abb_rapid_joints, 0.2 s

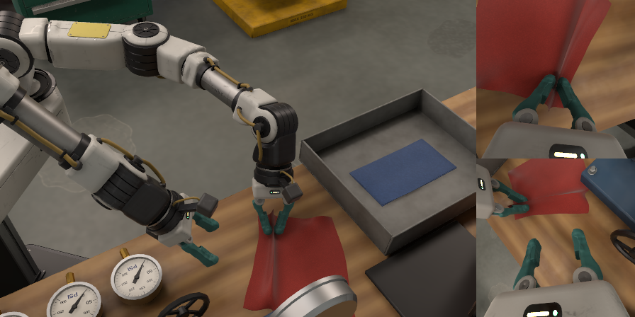R joints -22 24 -13 113 -124 -9 -57, 548 -72 81, 59 17 -79, 28 -96 0, 50. L joints 24 93 91 55 109 -67 -46, 636 28 17, 14 -48 -87, -95 -30 1, 3. Torso joints 634. Camera 710 -485 757, -18 65 -73, 96 26 0
T_ROB_R: MoveAbsJ [-22.4,23.8,-12.7,113.4,-123.8,-8.9,-56.8], vmax, fine, tool0;
T_ROB_R: g_MoveTo 49.6;
T_ROB_L: MoveAbsJ [23.5,92.6,90.6,55.1,108.6,-67.1,-45.7], vmax, fine, tool0;
T_ROB_L: g_MoveTo 2.7;
Set_torso [634.1];

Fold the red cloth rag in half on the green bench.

T_ROB_R: MoveAbsJ [-22.3,23.9,-12.7,113.3,-123.8,-8.9,-56.8], vmax, fine, tool0;
T_ROB_R: g_MoveTo 50.1;
T_ROB_L: MoveAbsJ [22.7,92.7,90.5,54.4,108.3,-66.5,-45.7], vmax, fine, tool0;
T_ROB_L: g_MoveTo 11.8;
